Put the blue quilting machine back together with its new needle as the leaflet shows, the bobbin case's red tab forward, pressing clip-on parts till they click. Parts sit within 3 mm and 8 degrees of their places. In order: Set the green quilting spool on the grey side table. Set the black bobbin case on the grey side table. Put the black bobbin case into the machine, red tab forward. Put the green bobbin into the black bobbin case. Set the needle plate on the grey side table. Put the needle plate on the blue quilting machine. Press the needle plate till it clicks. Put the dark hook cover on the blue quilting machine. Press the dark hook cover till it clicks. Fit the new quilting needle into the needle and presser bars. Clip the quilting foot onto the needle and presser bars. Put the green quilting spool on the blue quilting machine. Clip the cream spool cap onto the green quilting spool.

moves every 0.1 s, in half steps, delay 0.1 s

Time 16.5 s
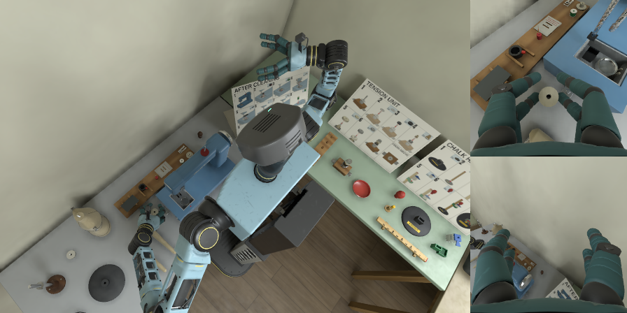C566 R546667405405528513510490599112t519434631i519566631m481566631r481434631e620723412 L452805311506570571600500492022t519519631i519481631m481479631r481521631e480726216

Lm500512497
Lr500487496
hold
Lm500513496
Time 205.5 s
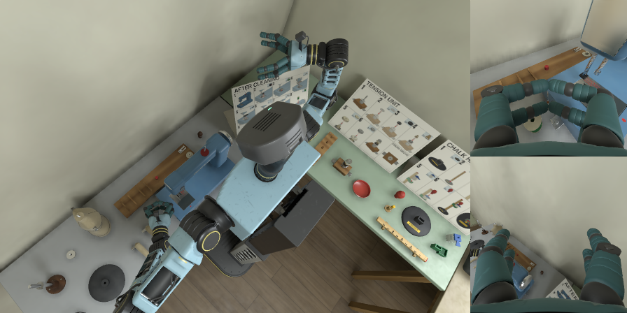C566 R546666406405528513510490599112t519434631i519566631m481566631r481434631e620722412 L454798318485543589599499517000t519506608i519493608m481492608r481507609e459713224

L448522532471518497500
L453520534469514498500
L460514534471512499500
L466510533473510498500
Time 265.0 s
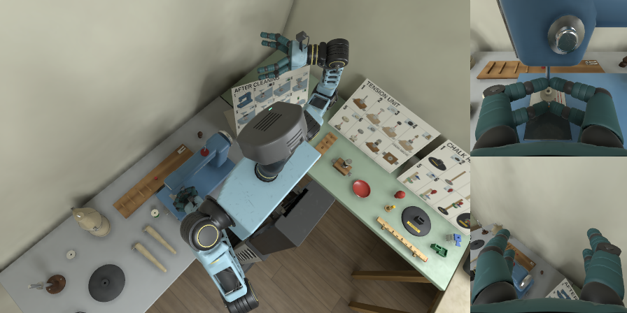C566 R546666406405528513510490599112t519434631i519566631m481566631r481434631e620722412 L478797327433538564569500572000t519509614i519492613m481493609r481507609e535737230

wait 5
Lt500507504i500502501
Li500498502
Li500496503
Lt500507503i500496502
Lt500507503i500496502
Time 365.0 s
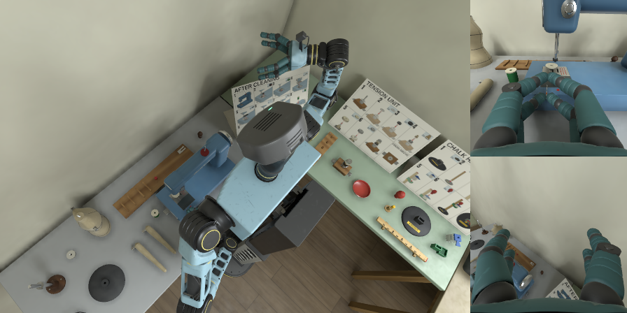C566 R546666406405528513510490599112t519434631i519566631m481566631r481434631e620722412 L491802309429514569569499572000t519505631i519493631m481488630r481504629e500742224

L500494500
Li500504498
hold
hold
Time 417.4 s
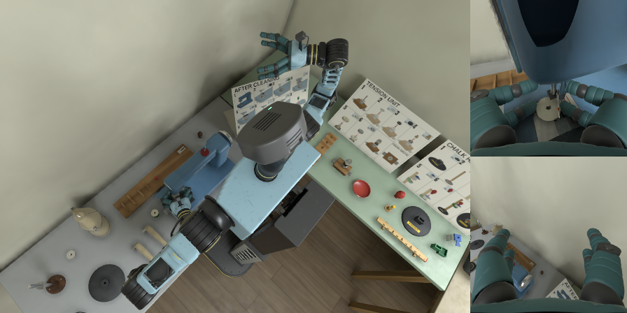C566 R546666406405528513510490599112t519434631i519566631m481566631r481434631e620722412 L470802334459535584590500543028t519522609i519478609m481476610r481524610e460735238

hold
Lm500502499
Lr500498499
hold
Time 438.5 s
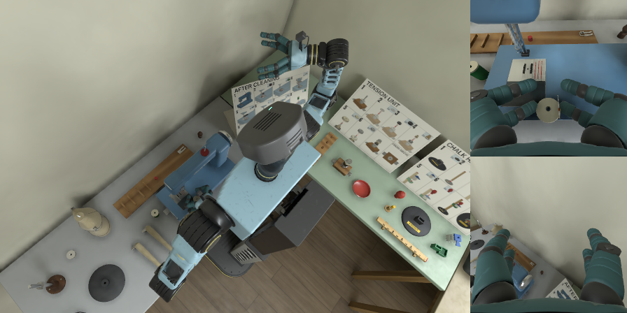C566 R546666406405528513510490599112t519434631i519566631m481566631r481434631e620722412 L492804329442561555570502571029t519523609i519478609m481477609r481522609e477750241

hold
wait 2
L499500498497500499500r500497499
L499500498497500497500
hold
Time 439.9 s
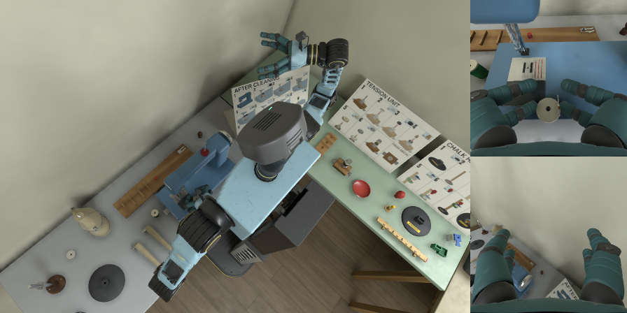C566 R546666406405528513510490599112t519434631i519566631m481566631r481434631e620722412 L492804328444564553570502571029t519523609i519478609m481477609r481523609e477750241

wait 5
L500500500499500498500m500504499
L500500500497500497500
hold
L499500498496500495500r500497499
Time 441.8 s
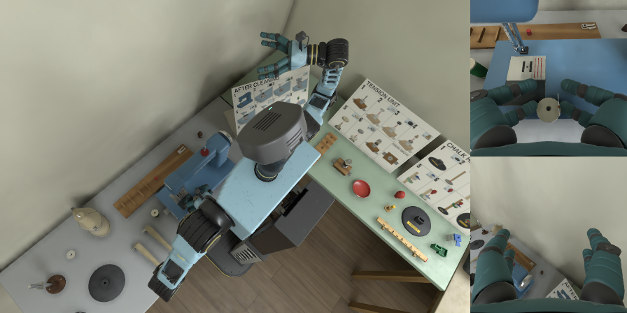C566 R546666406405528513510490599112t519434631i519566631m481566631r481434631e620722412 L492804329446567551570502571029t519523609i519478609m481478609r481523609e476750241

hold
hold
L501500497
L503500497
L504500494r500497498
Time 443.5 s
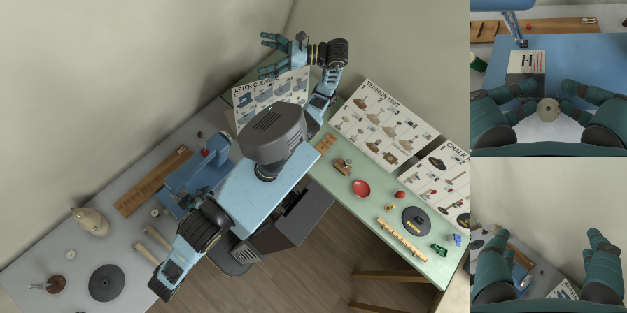C566 R546666406405528513510490599112t519434631i519566631m481566631r481434631e620722412 L494805327448570549570502571029t519523609i519478609m481478609r481523609e476750241

hold
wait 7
L499498498499500498500m500502498
L499500498497498497500
L499500498496498495500r500497499
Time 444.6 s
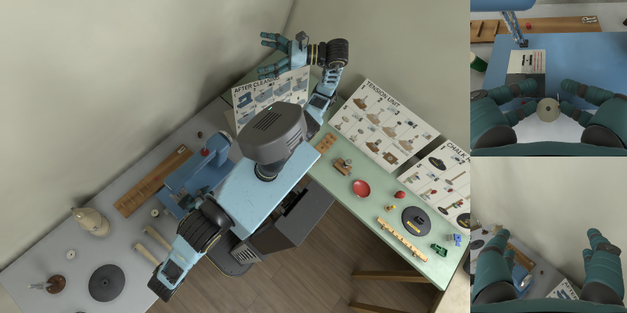C566 R546666406405528513510490599112t519434631i519566631m481566631r481434631e620722412 L494805327448570549570502571029t519523609i519478609m481477609r481523609e476750241

L500500500496500495500
L500500500m500503499
hold
L499500498497500499500
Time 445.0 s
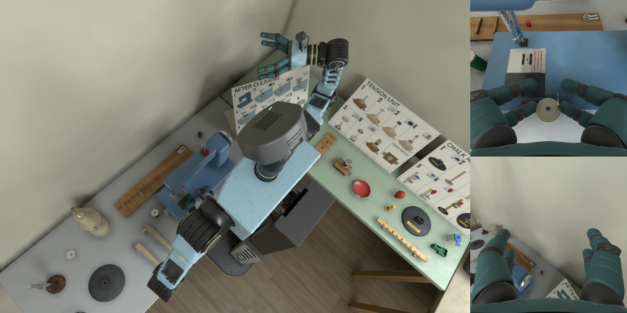C566 R546666406405528513510490599112t519434631i519566631m481566631r481434631e620722412 L494805327450573547570502571029t519523609i519478609m481477608r481522609e476750241

hold
hold
hold
hold
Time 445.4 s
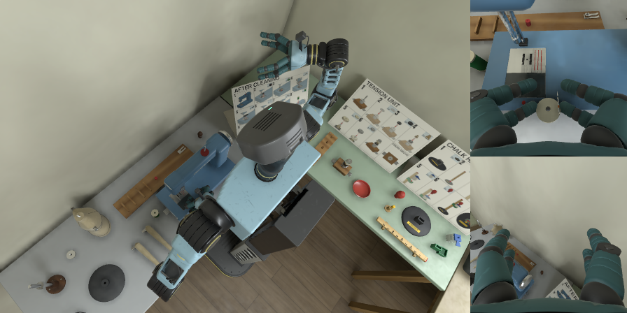C566 R546666406405528513510490599112t519434631i519566631m481566631r481434631e620722412 L493805327450573546570502571029t519523609i519478609m481477609r481522609e476750241

hold
Lm500504500
hold
hold
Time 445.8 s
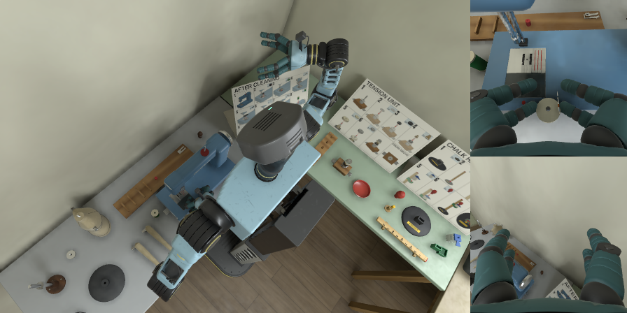C566 R546666406405528513510490599112t519434631i519566631m481566631r481434631e620722412 L494805327450573546570502571029t519523609i519478609m481477609r481522609e476750241

hold
Lr500497499
hold
Lm500503498
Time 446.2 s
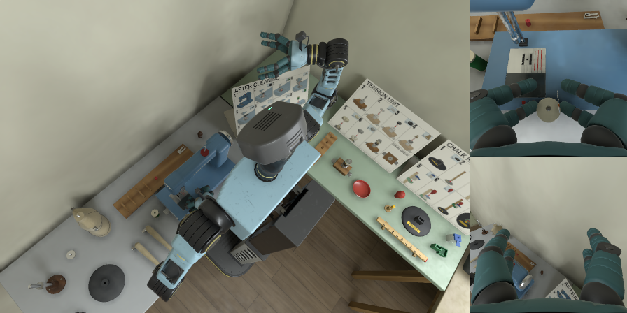C566 R546666406405528513510490599112t519434631i519566631m481566631r481434631e620722412 L494805327450573546570502571029t519523609i519478609m481478610r481523609e476750241

Lr500497499
hold
hold
L499500498499500498500m500503498
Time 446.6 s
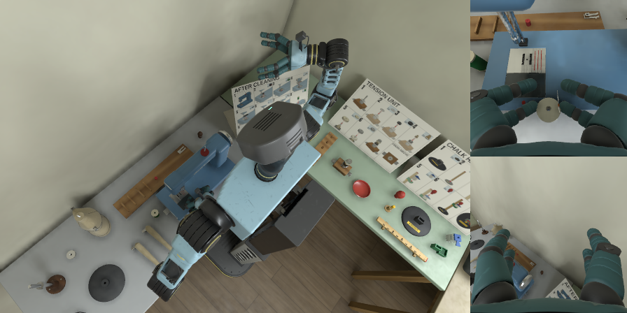C566 R546666406405528513510490599112t519434631i519566631m481566631r481434631e620722412 L494805327450573546570502571029t519523609i519478609m481478610r481523609e476750241

L499500498498500496500
L500502500496500495500
L500502500496500495500
L500502500493500494500
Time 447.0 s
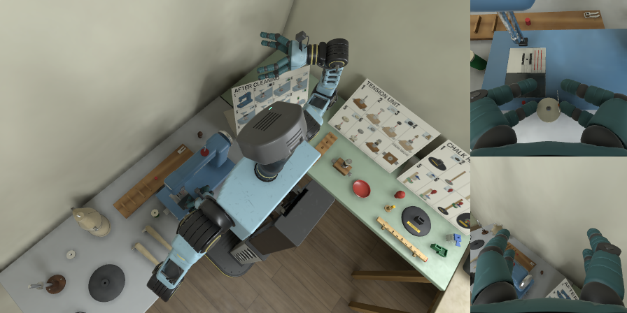C566 R546666406405528513510490599112t519434631i519566631m481566631r481434631e620722412 L493805327451574546570502571029t519523609i519478609m481478609r481523609e476750241

hold
L497500499496500495500
hold
Lm500502498
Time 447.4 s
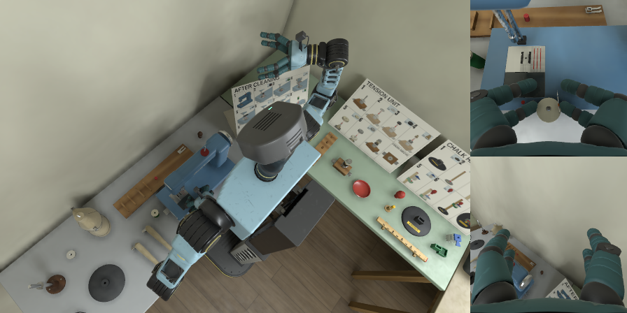C566 R546666406405528513510490599112t519434631i519566631m481566631r481434631e620722412 L494805327453577543570502571029t519523609i519478609m481478609r481523609e475750242

L499500498r500496499
hold
hold
Lm500503499
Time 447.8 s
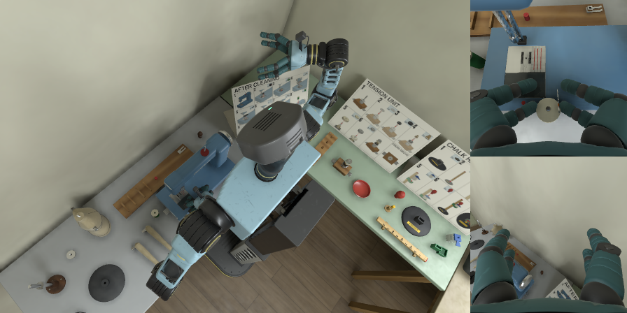C566 R546666406405528513510490599112t519434631i519566631m481566631r481434631e620722412 L493805327454578543570502571029t519523609i519478609m481477609r481522609e475750242

Lr500497498
hold
hold
hold
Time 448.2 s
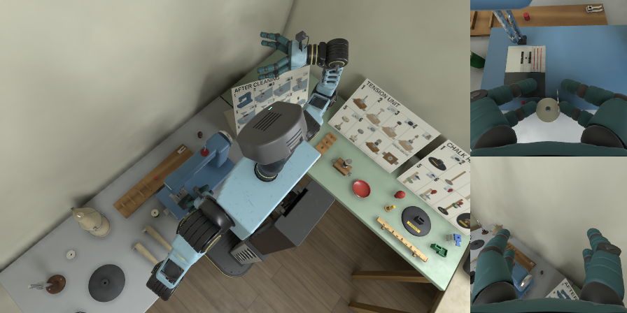C566 R546666406405528513510490599112t519434631i519566631m481566631r481434631e620722412 L493805327454578543570502571029t519523609i519478609m481477609r481522609e475750242

hold
L501500497m500504499
hold
L503500497r500498498
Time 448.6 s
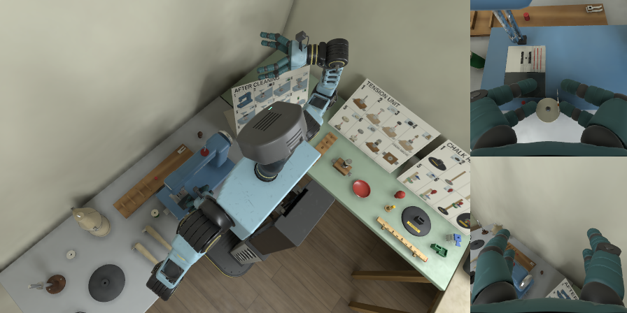C566 R546666406405528513510490599112t519434631i519566631m481566631r481434631e620722412 L493805327454578543570502571029t519523609i519478609m481477609r481522609e475750242

L503500497m500504499
L502500495
L504500494r500497499
L504500494m500503499r500497499
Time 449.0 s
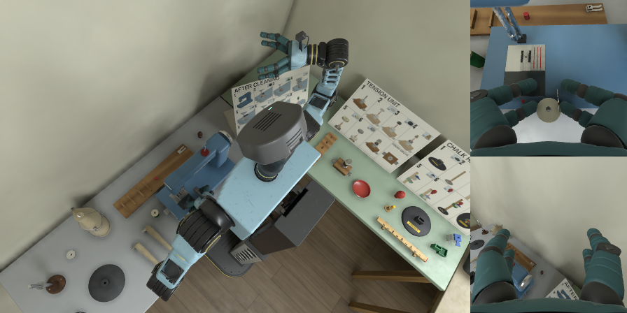C566 R546666406405528513510490599112t519434631i519566631m481566631r481434631e620722412 L494805326454578543570502571029t519523609i519478609m481478609r481523609e475750241

L504500494
L504500494
hold
L502500495
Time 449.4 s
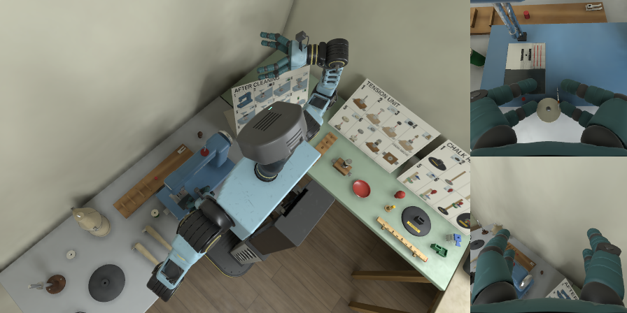C566 R546666406405528513510490599112t519434631i519566631m481566631r481434631e620722412 L494805326454578543570502571029t519523609i519478609m481478609r481523609e476750241

hold
L501500497
hold
Lr500497500
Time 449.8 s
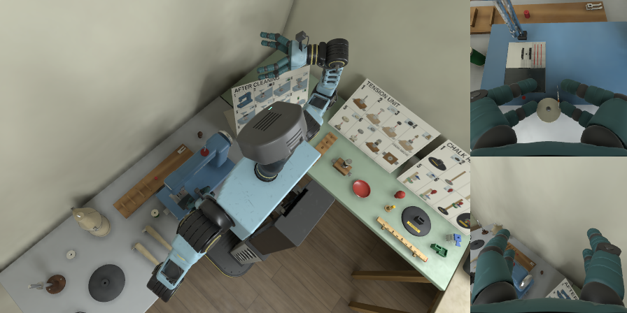C566 R546666406405528513510490599112t519434631i519566631m481566631r481434631e620722412 L495806325454578543570502571029t519523609i519478609m481478609r481523609e476749241

hold
hold
Lr500497499
hold
Lm500502499
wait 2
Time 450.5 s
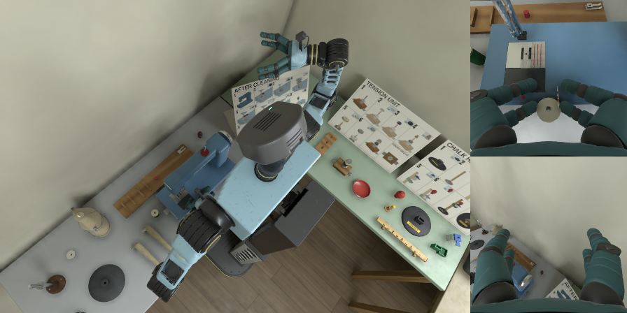C566 R546666406405528513510490599112t519434631i519566631m481566631r481434631e620722412 L495805325454578543570502571029t519523609i519478609m481477609r481523609e476750241

hold
L501500497
hold
L503502497m500503498
L502502495
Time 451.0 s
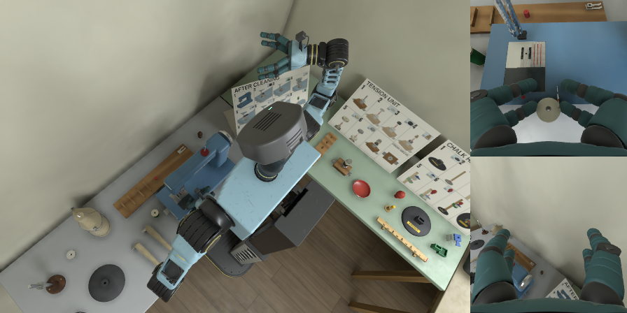C566 R546666406405528513510490599112t519434631i519566631m481566631r481434631e620722412 L495806325454578543570502571029t519523609i519478609m481477609r481523609e476750241

L502502495
L504502494
hold
L504502494
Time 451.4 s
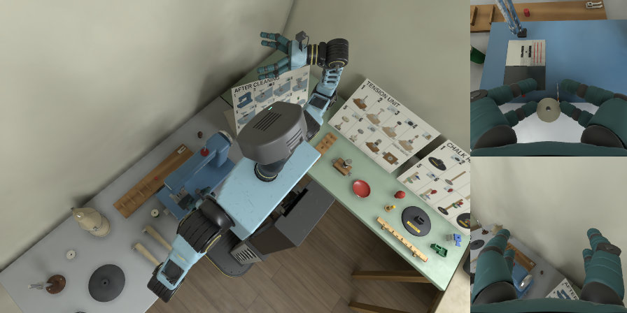C566 R546666406405528513510490599112t519434631i519566631m481566631r481434631e620722412 L496806325454578543570502571029t519523609i519478609m481478609r481523609e476750241

L504502494
L504502494
L504502494
L504500494
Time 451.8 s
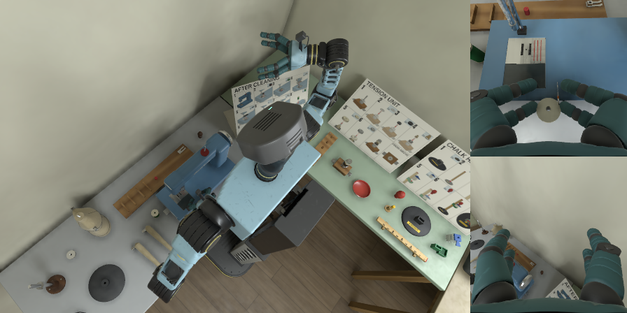C566 R546666406405528513510490599112t519434631i519566631m481566631r481434631e620722412 L496806324454578543570502571029t519523609i519478609m481478609r481523609e476749240

L504500494
L504500494m500502499
hold
L503500497
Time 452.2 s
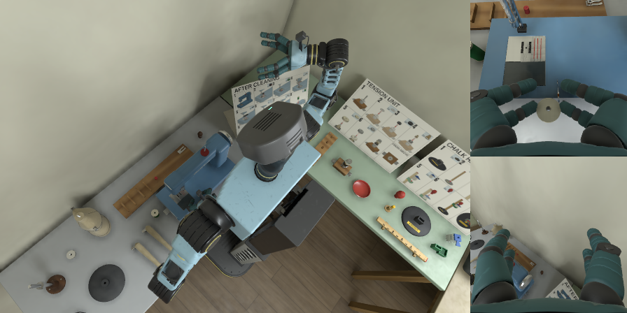C566 R546666406405528513510490599112t519434631i519566631m481566631r481434631e620722412 L497806323454578543570502571029t519523609i519478609m481477609r481523609e477749240

Lm500503499
L501500497
Lr500496498
hold
hold
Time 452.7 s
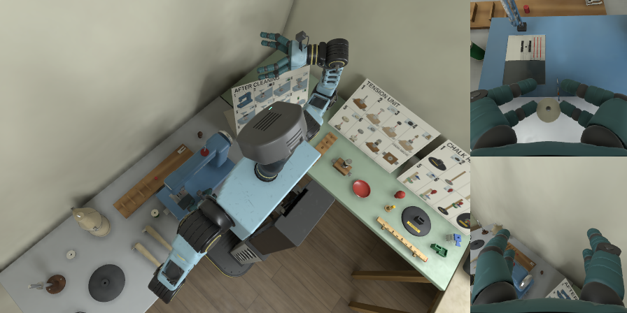C566 R546666406405528513510490599112t519434631i519566631m481566631r481434631e620722412 L497806323454578543570502571029t519523609i519478609m481477609r481522609e477749240

hold
Lm500503499
Lr500497499
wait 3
L501496497501500502500
L501492497503500503500
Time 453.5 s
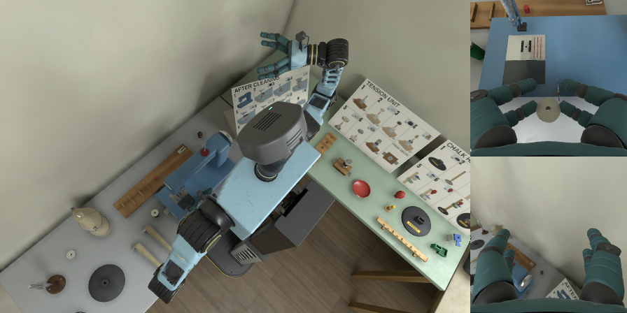C566 R546666406405528513510490599112t519434631i519566631m481566631r481434631e620722412 L497806323454578543570502571029t519523609i519478609m481477609r481522609e477749240

L504490498507500506500
L504486498509500507500
L502486499511500511500
L499486503513500512500
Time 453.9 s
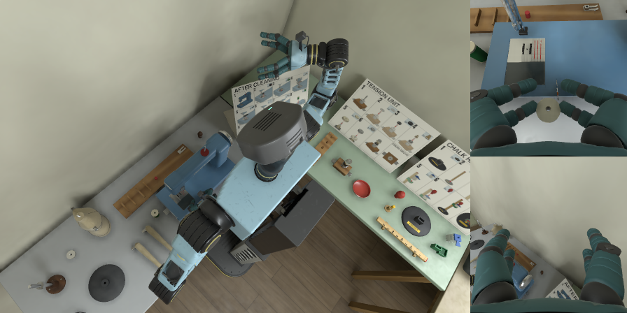C566 R546666406405528513510490599112t519434631i519566631m481566631r481434631e620722412 L498805323452575546570502571029t519523609i519478609m481477609r481522609e477749239

L497488508517500515500
L496488512518500517500m500504499
L495488515520500518500
L493490516520500518500r500498499
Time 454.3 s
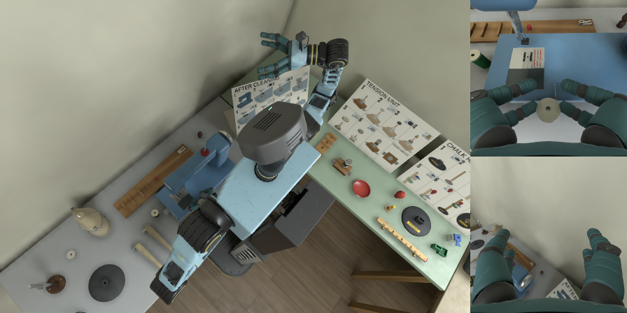C566 R546666406405528513510490599112t519434631i519566631m481566631r481434631e620722412 L497802325445565552570501572029t519523609i519478609m481477609r481522609e479750239

L492492516520500518500
L490494517518500517500
L486496519514500514500e495508515
L484498519513500512500
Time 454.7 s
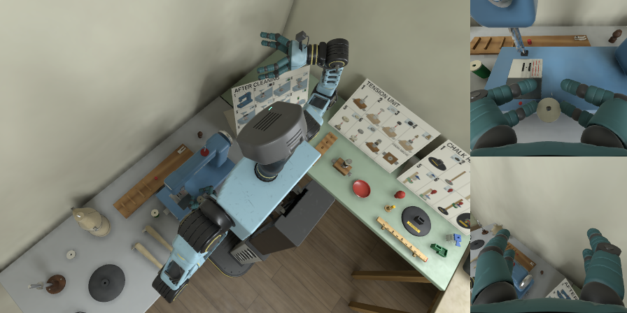C566 R546666406405528513510490599112t519434631i519566631m481566631r481434631e620722412 L495801328440555558570501572029t519523609i519478609m481478609r481523609e480751240

L483500522513502510500
L484500519513502510500
L484500519511500511500m500503498r500497498
L485500517511500511500
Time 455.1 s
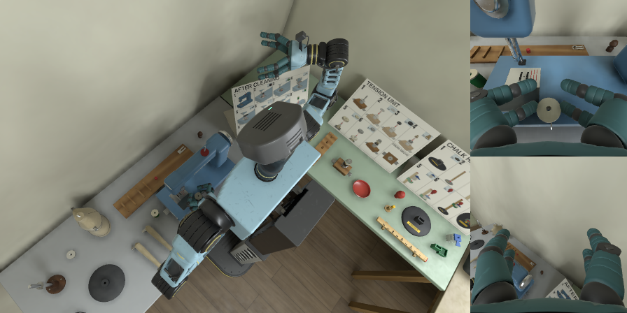C566 R546666406405528513510490599112t519434631i519566631m481566631r481434631e620722412 L493801331437548562570500571029t519523609i519478609m481478609r481523609e479752243

L487500516511500511500
L490502513510500509500m500502498
L491506510510500509500
L492506507509500507500
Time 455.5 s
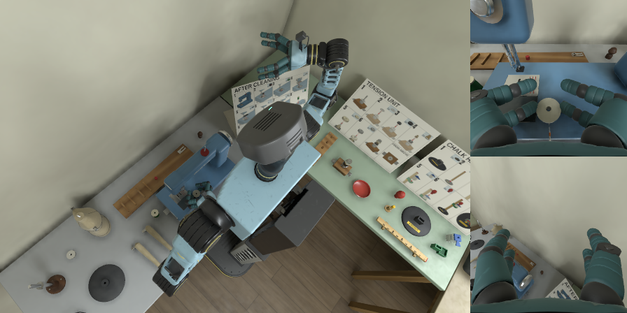C566 R546666406405528513510490599112t519434631i519566631m481566631r481434631e620722412 L491801334434539564570500572029t519523609i519478609m481478609r481523609e479753245

L493508505507500508500r500497499
hold
L498504501503500503500m500503499
hold
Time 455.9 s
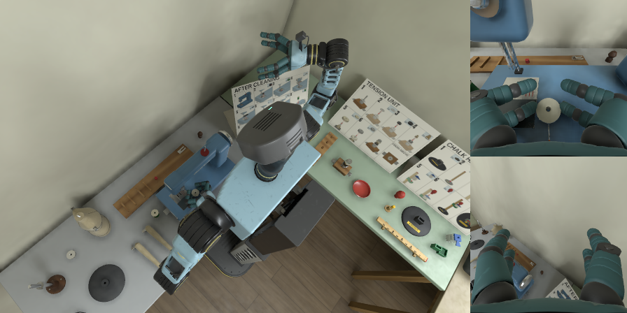C566 R546666406405528513510490599112t519434631i519566631m481566631r481434631e620722412 L490802335433535566570500572029t519523609i519478609m481477609r481523609e480754246

L499502498
hold
Lm500503500r500496500
hold
hold
